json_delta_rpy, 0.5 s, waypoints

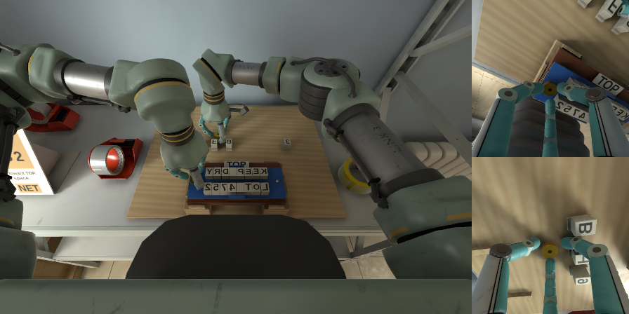R 559 64 917, 0 0 -100, -79 62 0, 40, tips 0 -28 147, 24 14 147, -24 14 146. L 335 104 1010, 0 0 -100, 86 -50 1, 25, tips 0 21 145, 18 -10 145, -18 -10 146. Base. Head 0 54. Camera 100 1 1416, 58 0 -81, 0 -100 0

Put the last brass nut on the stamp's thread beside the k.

{"right": {"position": {"x": 0.0, "y": 0.2, "z": -0.6}, "rotation": {"roll": 0.1, "pitch": 0.1, "yaw": 0.0}, "grip": 0.22, "thumb": {"thumb_x": 0.0, "thumb_y": 4.8, "thumb_z": 0.2}, "index": {"index_x": -4.8, "index_y": -2.9, "index_z": 0.1}, "middle": {"middle_x": 4.9, "middle_y": -2.6, "middle_z": 0.5}}, "left": {"position": {"x": 0.0, "y": 0.1, "z": 0.1}, "rotation": {"roll": 0.0, "pitch": 0.1, "yaw": 0.0}, "grip": 0.21, "thumb": {"thumb_x": 0.0, "thumb_y": 2.4, "thumb_z": 1.0}, "index": {"index_x": 2.3, "index_y": -1.1, "index_z": 1.1}, "middle": {"middle_x": -2.3, "middle_y": -1.1, "middle_z": 1.1}}, "base": {"forward": 0.0, "left": 0.1, "turn_left": 0.0}}
